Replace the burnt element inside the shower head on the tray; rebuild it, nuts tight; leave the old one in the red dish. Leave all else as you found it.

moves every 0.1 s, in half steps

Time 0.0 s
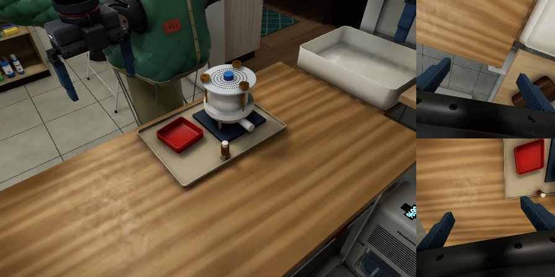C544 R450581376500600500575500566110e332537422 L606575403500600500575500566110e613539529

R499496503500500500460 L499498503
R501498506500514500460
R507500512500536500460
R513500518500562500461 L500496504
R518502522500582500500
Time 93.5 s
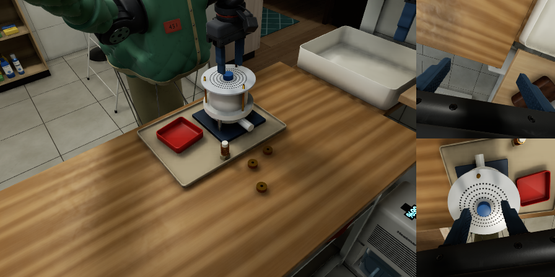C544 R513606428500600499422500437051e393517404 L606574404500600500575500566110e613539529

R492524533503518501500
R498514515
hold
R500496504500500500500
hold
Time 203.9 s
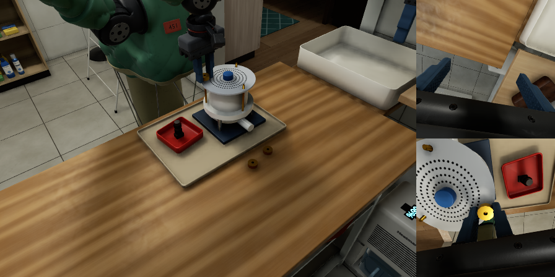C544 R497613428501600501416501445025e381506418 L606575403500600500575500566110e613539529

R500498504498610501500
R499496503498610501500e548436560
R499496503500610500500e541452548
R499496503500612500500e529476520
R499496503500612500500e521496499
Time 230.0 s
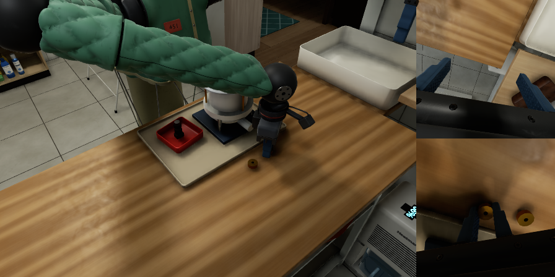C544 R537651395500600501464500407024e420547384 L606575404500600500575500566110e613539529

R500478504
R499466503
R499456503e500500500
R501442502
R501430502500496500500
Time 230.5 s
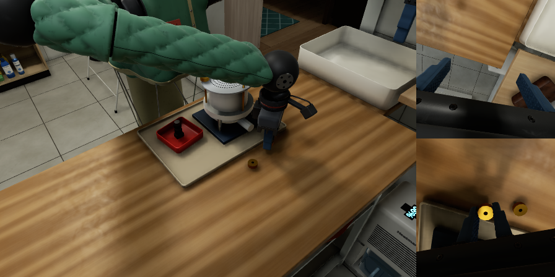C544 R537642395500600501464500407024e418544385 L606575404500600500575500566110e613539529

R499420503500472500500
R499416505500444500500e491500501
R499414505500414500500e490510495
R495418508500396500500e493514492
R493418511500386500500e494512494
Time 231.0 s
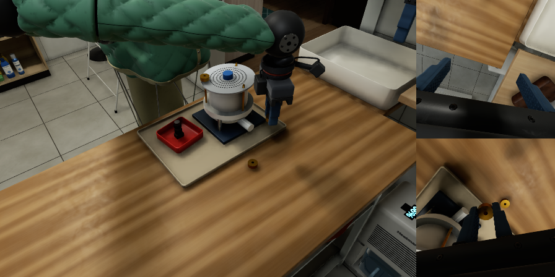C544 R537621395500600500521500402024e412541386 L606575403500600500575500566110e613539529

R490420515501384502500e497512495
R487418522501380502500e497512495
R484420528500380500500e494512494
R480430536500382500500e494514494
R476442538500382500500e493516492
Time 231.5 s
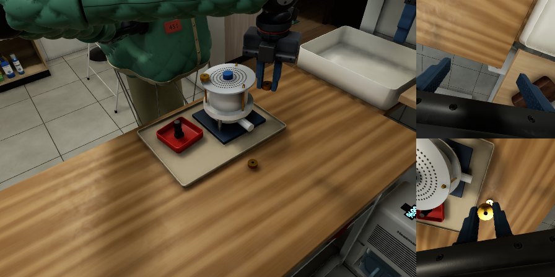C544 R533602401500600500596500471024e407543386 L606575404500600500575500566110e613539529

R474458542500382500500e495520491
R471472545501382502500e496526489
R471488545501384502500e496532486
R471500545500382500500e496536486
R474512542500380500500e497540483
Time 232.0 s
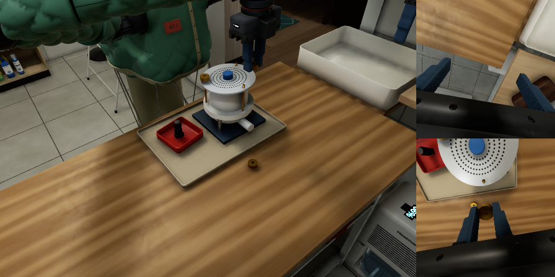C544 R525596412500600499571500571024e403549384 L606575403500600500575500566110e613539529

R478520537500384500500e500540484
R487522524500400500500e501508497
R493522516501420502500e499474510
R498510508500454500500e503470512
R499500505500484500500
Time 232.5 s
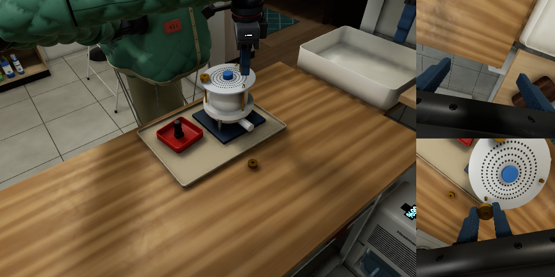C544 R522602417500600500499500600024e400548385 L606575404500600500575500566110e613539529

hold
R501496502500500500500
R501500502
R502514503e510496501
R500530504e510486505
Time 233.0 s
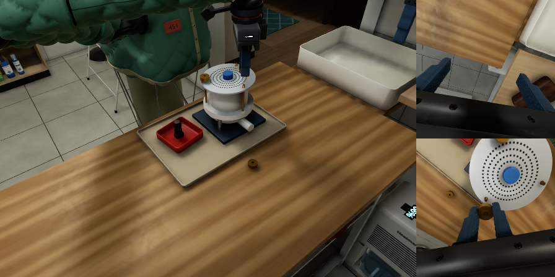C544 R522603417500600500498500600024e400547385 L606575403500600500575500566110e613539529

R500540504e510494501
R499540503e510510494
R498536501e513520490
R501522502
R499510503
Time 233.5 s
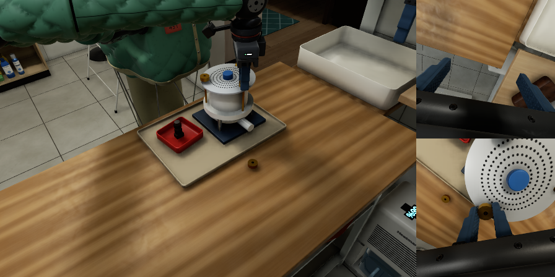C544 R522613417500600500498500600024e400547385 L606575403500600500575500566110e613539529

hold
hold
hold
R501500502498544501500
R501500502498588501500e513482506
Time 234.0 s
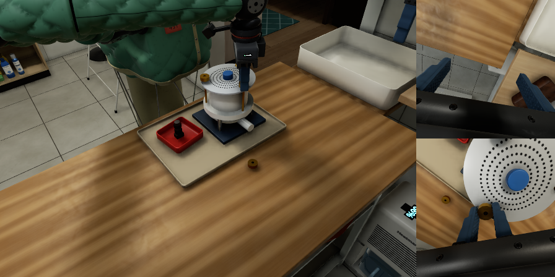C544 R522613417500600500508500600024e400546385 L606575403500600500575500566110e613539529

R501500502498610501500
R499500503498610501500e511476510
R499500503498612501500
R499500503498612501500e513472513
R499500503498614501500
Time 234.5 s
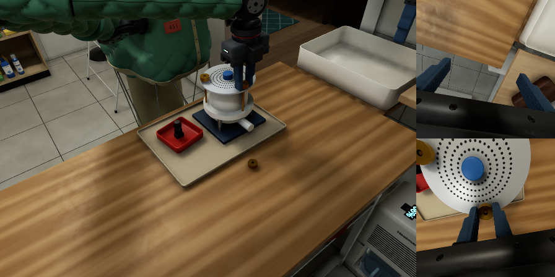C544 R522613417500600500587500549024e400538389 L606575404500600500575500566110e613539529

R499500503500614500500e514470515
R499500503500610500500
R499500503499610503500e518466517
R499500503499610503500
R499500503500610500500e520464521
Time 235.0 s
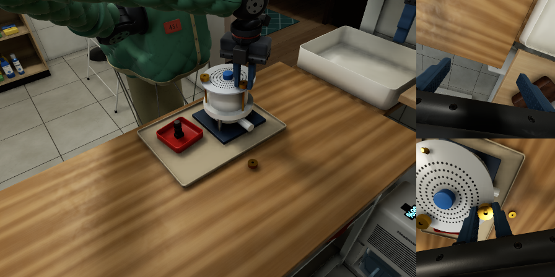C544 R522613417500600500588501452024e401528395 L606575404500600500575500566110e613539529

R499500503500610500500
R499498503500608500500e522462524
R499498503500612500500
R499498503501612502500
R499498503501610502500e528454535
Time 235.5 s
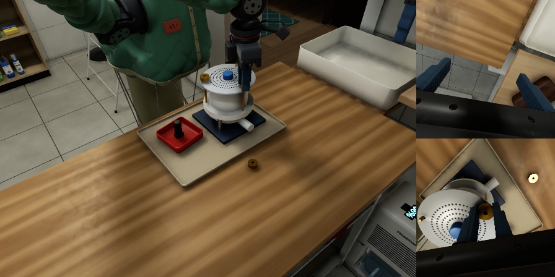C544 R522613417500600501506501400024e403515404 L606575403500600500575500566110e613539529

R500498504500608500500
R499498503500610500500e533456539
R499498503500612500500e529472525
R499498503500608500500e521496504
R499498503501610502500e517506494
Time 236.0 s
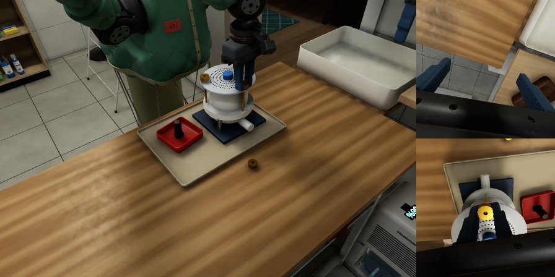C544 R522613417501600500420501440024e406505413 L607575404500600500575500566110e613539529

R499498503500610500500e516508492
R499498503500608500500e515508491
R499498503500610500500e517508490
R501498502500610500500e517508490
R501496502500608500500e517508490
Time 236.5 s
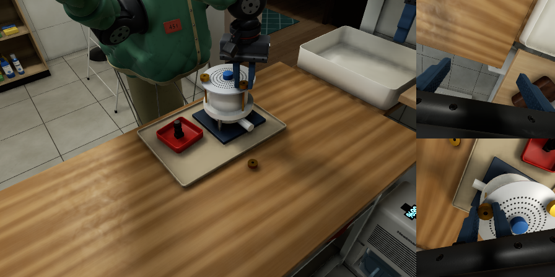C544 R522613417501600500406501534024e406505413 L606575404500600500575500566110e613539529

R501496502500602500500e515508491
R501496502500566500500e515508491
R499496503500526500500
hold
hold
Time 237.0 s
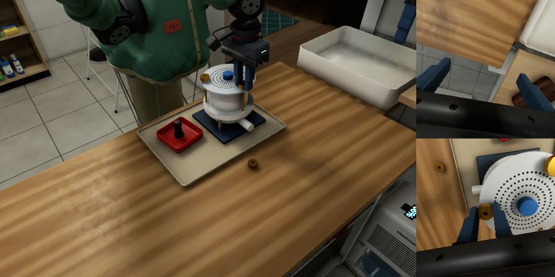C544 R522613417501600500434501575024e406505413 L607575404500600500575500566110e613539529

R501496502500498500513
hold
R501496502500500500500
hold
R500498504500492500500
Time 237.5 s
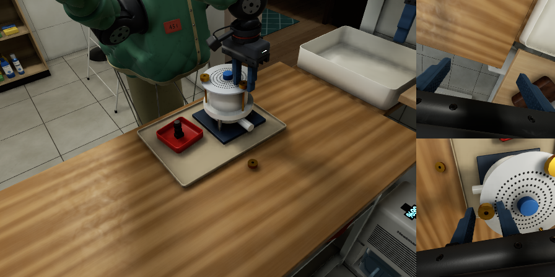C544 R522613417501600500433501574037e406505413 L606575403500600500575500566110e613539529

R500498504500454500500
R499498503500412500500e497556448
R498498501500388500500
R498498501500386500500e496568444
R500498504500384500500
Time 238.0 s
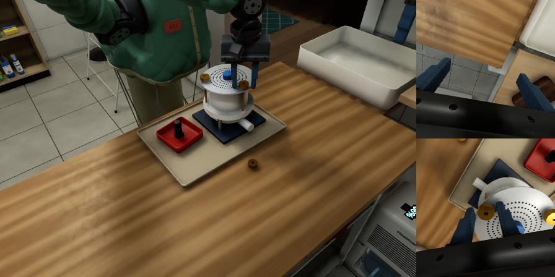C544 R522613417501600500400501500037e403516404 L606575403500600500575500566110e613539529

R500498504500386500500e502562452
R500496504500384500500
R499498503500382500500e504558460
R499498503500384500500
R499498503500386500500e507554465
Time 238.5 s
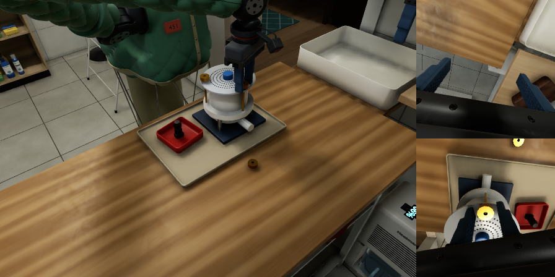C544 R522613417500600501451500413037e401529394 L606575403500600500575500566110e613539529

R500496504500386500500
R499498503500386500500e508548472
R500498504500386500500
R499498503500386500500e511546475
R499498503500386500500
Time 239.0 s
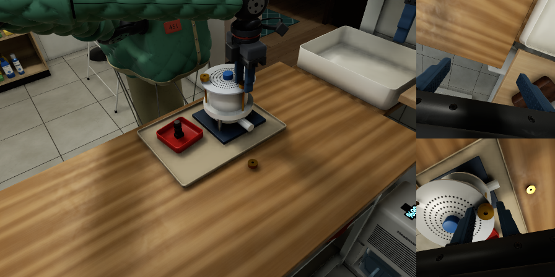C544 R522613417499600500550500414037e400539388 L606575404500600500575500566110e613539529

R499498503502384499500e510544478
R502496503500386500500e513542478
R501498502500384500500
R499498503500384500500e513536483
R499496503500386500500e511538484
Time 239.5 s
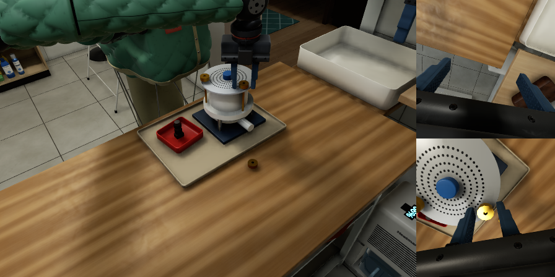C544 R522613417499600500600501500037e401548384 L606575404500600500575500566110e613539529

R499498503500384500500
R502498503500394500500e512532486
R500496504500432500500
R500498504500472500500
hold
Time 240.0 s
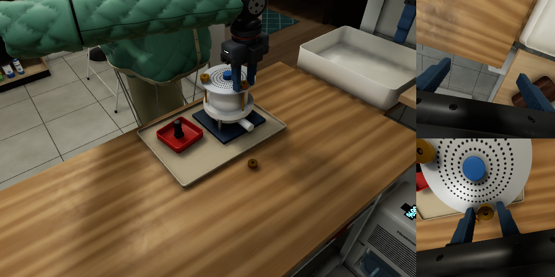C544 R522613417500600500581500559037e401554382 L606575403500600500575500566110e613539529

hold
R501496502500502500477
hold
R499496503
hold
R499496503498508501500
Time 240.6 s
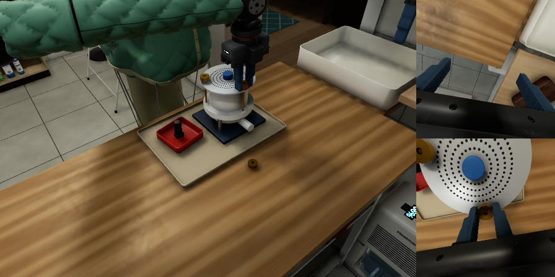C544 R522613417500600500581500558024e401554382 L606575403500600500575500566110e613539529

R499496503498546501500e510496501
R499496503500588500500
R500496504500610500500e509480506
R500496504498614501500
R500496504500614500500e510476508
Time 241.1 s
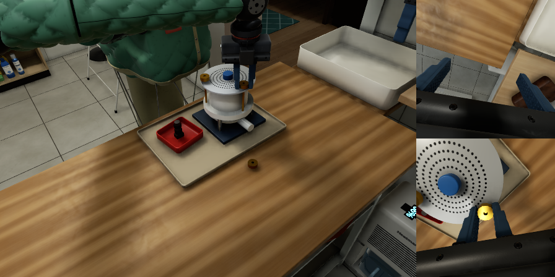C544 R522613417500600500599500489024e401548384 L606575403500600500575500566110e613539529

R500496504500616500500e508478509
R499496503500618500500
R500496504500614500500e509474511
R500496504500616500500
R500496504500616500500e513472513
